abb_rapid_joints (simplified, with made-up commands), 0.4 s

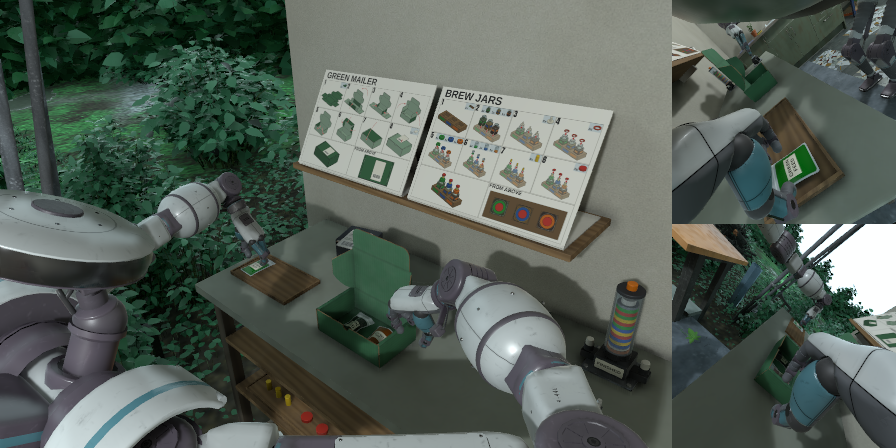R joints 122 58 -96 106 116 -46 -55, 718 -156 141, 21 12 -97, 5 99 13, 25, tips 21 27 153, 22 89 155, 9 55 93. L joints 102 42 -56 34 102 -97 -110, 855 518 38, 11 -1 -99, 14 99 0, 34, tips 23 -20 140, 23 -96 141, 9 -54 93. Torso joints 381. Camera -79 -652 918, 67 58 -46, 63 -77 -7
T_ROB_R: MoveAbsJ [122.5,58.2,-96.2,106.0,115.6,-45.5,-54.8], v10, fine, tool0;
T_ROB_R: g_MoveTo 25.1;
T_ROB_R: Set_thumb [21.2,26.6,152.9];
T_ROB_R: Set_index [22.0,89.4,155.0];
T_ROB_R: Set_middle [9.0,54.8,92.5];
T_ROB_L: MoveAbsJ [102.1,42.2,-56.4,34.5,102.1,-96.6,-109.8], v10, fine, tool0;
T_ROB_L: g_MoveTo 34.4;
T_ROB_L: Set_thumb [23.1,-20.1,140.3];
T_ROB_L: Set_index [23.1,-95.6,141.4];
T_ROB_L: Set_middle [8.9,-54.3,92.5];
Set_torso [381.4];

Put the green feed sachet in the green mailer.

T_ROB_R: g_MoveTo 25.6;
T_ROB_R: Set_thumb [21.2,26.5,152.9];
T_ROB_R: Set_index [22.1,90.0,154.9];
T_ROB_R: Set_middle [9.0,54.8,92.6];
T_ROB_L: MoveAbsJ [101.3,41.5,-56.1,33.3,101.7,-95.9,-110.9], v40, fine, tool0;
T_ROB_L: g_MoveTo 25.3;
T_ROB_L: Set_thumb [24.0,-27.0,133.8];
T_ROB_L: Set_index [24.6,-88.8,135.1];
T_ROB_L: Set_middle [8.9,-54.3,92.2];
